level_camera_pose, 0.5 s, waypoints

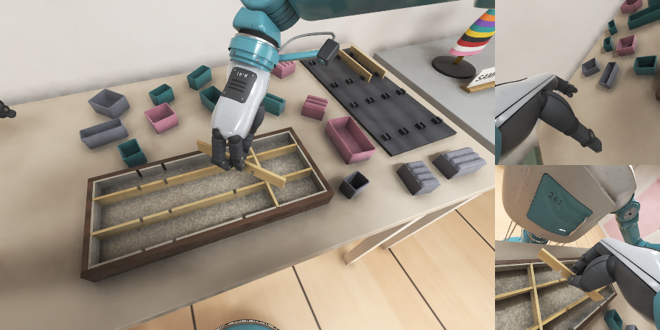R -14 285 217, -4 100 -8, -48 -8 -87, 0, tips 15 38 124, 21 52 126, 4 53 125. L -427 268 253, 0 100 0, 0 0 -100, 96, tips 15 12 123, 21 -106 124, 4 -106 125. Base. Head 0 54. Camera 394, 0 81 59, 100 0 0
R497571304496600492452492413000t500500500i500500500m500500500 L393567313500600500500500400096t500500500i500500500m500500500 B500500500 E500500

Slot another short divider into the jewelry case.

R476571299493600495421491440000t502518492i499487494m500493497
